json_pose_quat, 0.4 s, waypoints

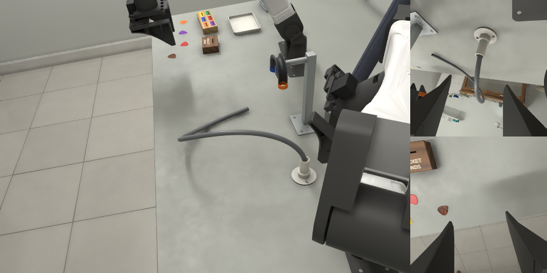R 398 -297 120, -4 -2 -100, -9 100 -1, 75. L 93 174 116, 60 -38 -70, 44 89 -11, 75. Camera 252 627 570, 9 -74 -67, -99 1 -13
{"right": {"position": [0.398, -0.297, 0.120], "rotation": [0.021, 0.044, -0.999, 0.008], "gripper": 0.075}, "left": {"position": [0.093, 0.174, 0.116], "rotation": [0.359, 0.189, 0.904, -0.137], "gripper": 0.075}}

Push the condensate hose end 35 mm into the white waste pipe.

{"left": {"position": [0.090, 0.177, 0.125], "rotation": [0.352, 0.188, 0.907, -0.135]}}
